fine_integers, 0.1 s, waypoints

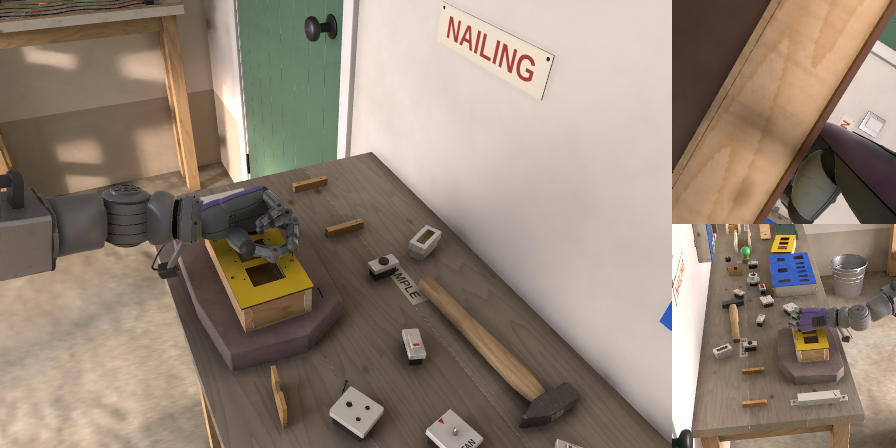R 763 38 113, 53 -83 -18, 85 53 3, 0, tips 17 42 102, 20 52 102, 5 42 112, -8 29 67, -18 28 65. Base. Camera 545 -482 601, 37 70 -62, 89 -44 3
76309,3817,11259,8972,15617,-7058,0,1748,4229,10246,2019,5185,10228,496,4172,11197,-758,2902,6678,-1786,2847,6521,0,0,0

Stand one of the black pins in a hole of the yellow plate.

76298,3786,11072,8977,15681,-7098,0,1796,4288,10174,2026,5068,10097,495,4209,11223,-792,2889,6564,-1662,2895,6606,-7,-2,-3
